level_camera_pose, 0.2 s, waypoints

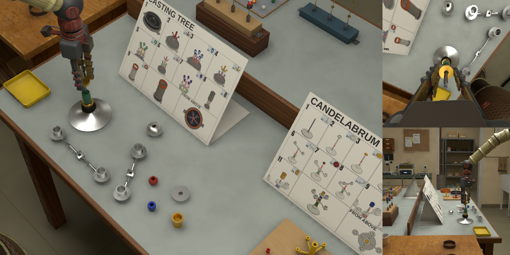R -305 1211 1138, 0 100 0, -22 0 -97, 38. Camera 1382, 1 78 62, 100 -1 0
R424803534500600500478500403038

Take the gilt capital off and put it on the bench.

R424793534500600500477500403025
